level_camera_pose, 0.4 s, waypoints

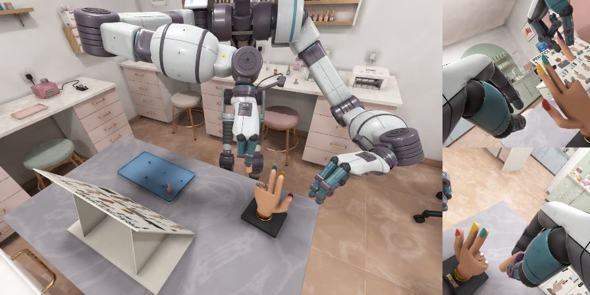R 56 394 444, 0 100 -6, -20 -5 -98, 2, tips 22 42 153, 24 74 155, 9 56 78. L 239 452 349, -61 74 -28, 67 67 31, 10, tips 22 -43 153, 30 -73 155, 6 -73 155. Base. Camera 646, -3 62 78, 100 6 0
R514599361500600494480495402002t500500500i500500500m500500500 L560613337439574472567567531010t500500500i500500500m500500500 B500500500

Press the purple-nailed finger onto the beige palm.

R523597356497600494453493412000t502509498i501491497
